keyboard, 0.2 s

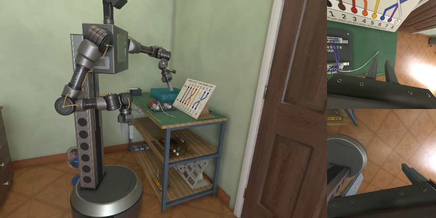R -189 461 1001, 10 98 -20, 52 -22 -82, 110. L 73 275 1481, 36 90 -25, 23 -34 -91, 20. Base. Camera 1265, 1 28 96, 100 -5 0

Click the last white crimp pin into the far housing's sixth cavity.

L> d1 f51 s18 i9 e14 l2
